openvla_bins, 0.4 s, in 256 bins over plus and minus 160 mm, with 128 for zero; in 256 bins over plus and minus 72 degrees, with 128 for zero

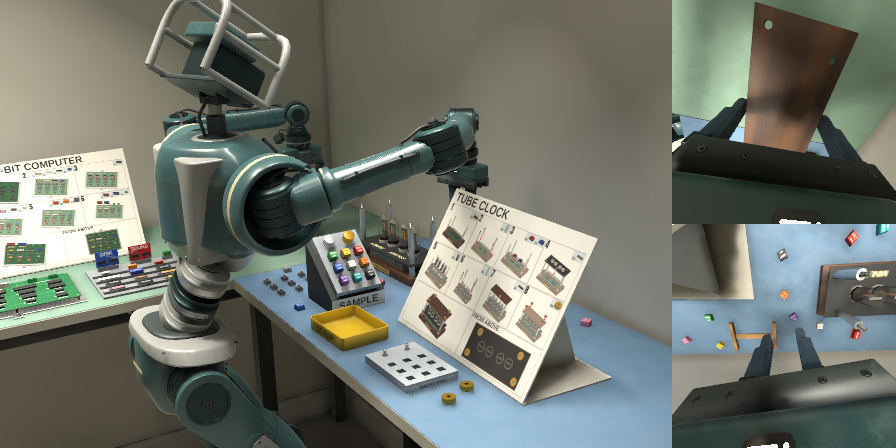R 280 -17 1895, 5 96 28, -62 -19 76, 32. L -93 -89 2304, 5 96 28, 88 -17 44, 99. Base. Camera 1512, -5 -96 -28

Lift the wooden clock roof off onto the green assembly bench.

128 128 128 128 128 128 75 125 193 154 128 128 128 204 128 128 128
